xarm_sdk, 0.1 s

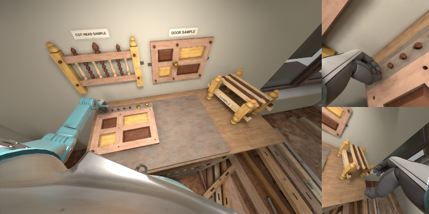R 470 -426 417, 21 -2 -98, 97 -10 21, 58, tips 15 11 125, 21 84 126, 5 84 126. L 433 589 58, 0 0 -100, -81 -58 0, 8, tips 15 -36 124, 24 -59 125, 7 -59 125. Base. Head 19 50. Camera 93 25 703, 61 21 -77, 33 -95 0
right.set_servo_cartesian([469.8, -425.6, 416.7, 167.9, 0.1, 84.0])
right.set_gripper_position(516)
right.move_thumb(15.5, 10.6, 124.5)
right.move_index(21.3, 83.7, 125.6)
right.move_middle(4.7, 84.1, 125.8)
left.set_servo_cartesian([432.9, 589.0, 58.3, 180.0, -0.2, -54.3])
left.set_gripper_position(74)
left.move_thumb(15.2, -35.7, 123.8)
left.move_index(23.6, -59.0, 125.4)
left.move_middle(6.6, -59.2, 124.9)
base.move(0.0, 0.0, 0.0)
head.move(19.1, 50.1)

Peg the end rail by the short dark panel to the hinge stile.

right.set_servo_cartesian([469.7, -425.8, 416.6, 167.9, 0.1, 84.0])
right.set_gripper_position(518)
right.move_thumb(15.5, 10.8, 124.5)
right.move_index(21.3, 84.3, 125.6)
right.move_middle(4.7, 84.3, 125.8)
left.set_servo_cartesian([432.5, 588.9, 73.3, 180.0, -0.2, -54.3])
left.set_gripper_position(0)
left.move_thumb(16.2, -42.3, 121.8)
left.move_index(22.6, -53.6, 123.8)
left.move_middle(5.6, -54.4, 122.8)
head.move(19.0, 50.1)
